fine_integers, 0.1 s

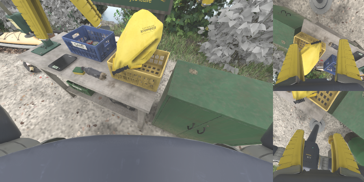R 406 -102 1414, 3 10 -99, 7 -99 -10, 85. L 347 174 1364, 4 -14 -99, -17 97 -15, 110. Camera 91 2 1473, 56 2 -83, 3 -100 0
40637,-10152,141425,-30400,-1058,-463,8500,34711,17414,136355,-2710,30963,-2308,11007

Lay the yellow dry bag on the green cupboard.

46537,-10264,139625,-29372,264,-1030,4499,37296,17796,134055,-3195,30351,-4716,11015
